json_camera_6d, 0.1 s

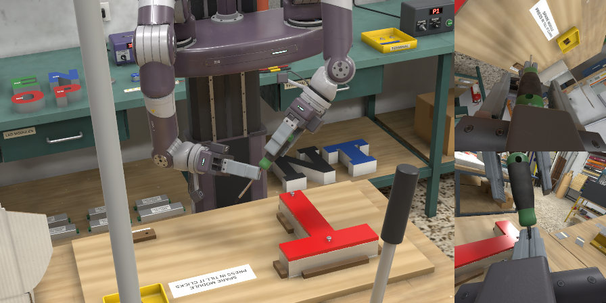R 61 48 1593, 91 21 -36, -35 -6 -93, 5. L 111 -7 1578, -60 78 19, -35 -4 -94, 59. Base. Camera 1854, -5 -89 -46
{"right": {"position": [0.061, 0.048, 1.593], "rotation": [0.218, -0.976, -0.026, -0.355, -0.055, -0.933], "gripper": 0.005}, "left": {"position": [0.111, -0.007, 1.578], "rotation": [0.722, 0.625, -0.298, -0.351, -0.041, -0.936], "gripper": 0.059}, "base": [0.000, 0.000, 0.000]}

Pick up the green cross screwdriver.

{"right": {"position": [0.061, 0.048, 1.593], "rotation": [0.218, -0.976, -0.025, -0.355, -0.055, -0.933], "gripper": 0.000}, "left": {"position": [0.111, -0.007, 1.577], "rotation": [0.722, 0.624, -0.298, -0.350, -0.041, -0.936], "gripper": 0.019}, "base": [0.000, 0.000, 0.000]}
